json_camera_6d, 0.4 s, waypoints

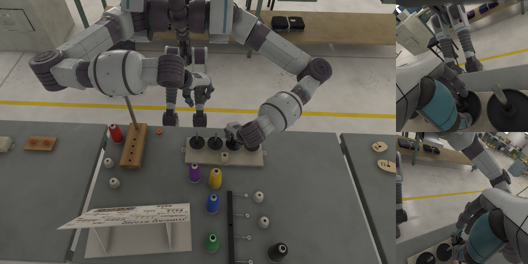R -4 -127 995, 0 57 82, 80 -49 35, 33, tips 21 31 153, 34 85 155, 9 84 155. L 177 47 1232, 0 59 81, 46 72 -52, 33, tips 21 -31 153, 34 -85 155, 9 -85 155. Base. Camera 1850, 0 -58 -81
{"right": {"position": [-0.004, -0.127, 0.995], "rotation": [-0.606, -0.654, 0.454, 0.796, -0.495, 0.350], "gripper": 0.033, "thumb": [0.021, 0.031, 0.153], "index": [0.034, 0.085, 0.155], "middle": [0.009, 0.084, 0.155]}, "left": {"position": [0.177, 0.047, 1.232], "rotation": [0.889, -0.368, 0.273, 0.458, 0.720, -0.522], "gripper": 0.033, "thumb": [0.021, -0.031, 0.153], "index": [0.034, -0.085, 0.155], "middle": [0.009, -0.085, 0.155]}, "base": [0.000, 0.000, 0.000]}

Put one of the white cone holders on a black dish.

{"right": {"position": [-0.004, -0.127, 0.995], "rotation": [-0.606, -0.654, 0.454, 0.796, -0.495, 0.350], "gripper": 0.033, "thumb": [0.021, 0.031, 0.153], "index": [0.034, 0.084, 0.155], "middle": [0.009, 0.085, 0.155]}, "left": {"position": [0.185, -0.005, 1.138], "rotation": [0.855, -0.418, 0.308, 0.519, 0.695, -0.497], "gripper": 0.047, "thumb": [0.021, -0.024, 0.153], "index": [0.034, -0.092, 0.155], "middle": [0.009, -0.092, 0.155]}, "base": [0.000, 0.000, 0.000]}
